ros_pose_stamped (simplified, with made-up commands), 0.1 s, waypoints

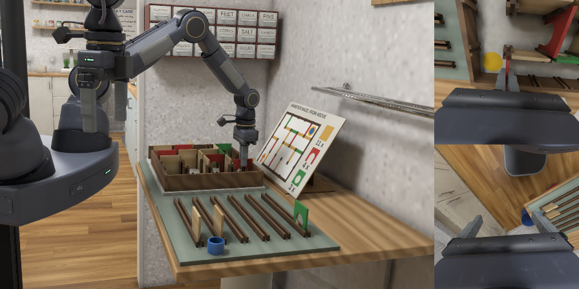R 321 -229 1124, 0 0 -100, 0 100 0, 110. L 463 510 867, 0 0 -100, -47 88 0, 5. Base. Camera 676 -943 1265, -20 95 -22, 98 22 4
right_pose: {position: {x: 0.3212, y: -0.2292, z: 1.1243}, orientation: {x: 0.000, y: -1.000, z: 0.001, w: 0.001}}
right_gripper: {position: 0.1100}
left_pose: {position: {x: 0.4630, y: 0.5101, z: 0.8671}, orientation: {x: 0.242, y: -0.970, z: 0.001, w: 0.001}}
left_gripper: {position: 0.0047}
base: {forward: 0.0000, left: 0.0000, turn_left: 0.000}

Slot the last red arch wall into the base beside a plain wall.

right_pose: {position: {x: 0.3211, y: -0.2296, z: 1.1242}, orientation: {x: 0.000, y: -1.000, z: 0.000, w: 0.001}}
left_pose: {position: {x: 0.4628, y: 0.5099, z: 0.8668}, orientation: {x: 0.242, y: -0.970, z: 0.002, w: 0.001}}
left_gripper: {position: 0.0187}
base: {forward: 0.0003, left: -0.0005, turn_left: 0.000}
